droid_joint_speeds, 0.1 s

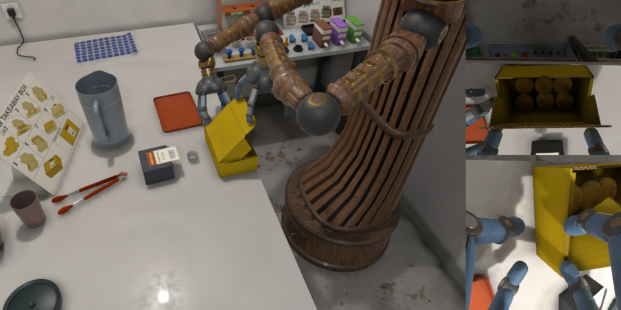R joints 60 54 -94 100 83 -70 -11, 632 -122 821, -2 60 -80, 69 59 42, 67, tips 0 -43 179, 45 1 179, 1 44 179, -43 0 179. L joints 32 79 -94 127 79 -94 52, 484 21 972, 0 0 -100, -73 69 0, 181, tips 0 99 178, 100 0 179, -1 -101 178, -100 0 179. Torso joints 347. Base. Camera 876 1126 1836, -18 -70 -69, -97 25 0

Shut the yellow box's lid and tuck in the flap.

[0.00, 0.00, 0.00, 0.00, 0.00, 0.00, 0.00, 0.67, 0.000, 0.000, 0.000, 0.000, 0.000, 0.000, 0.000, 0.000, 0.000, 0.000, 0.000, 0.000, 0.02, -0.23, -0.36, 0.18, -0.40, 0.08, 0.21, 0.09, 0.000, 0.000, 0.000, 0.000, 0.000, 0.000, 0.000, 0.000, 0.000, 0.000, 0.000, 0.000, 0.001, 0.000, 0.000, 0.00]
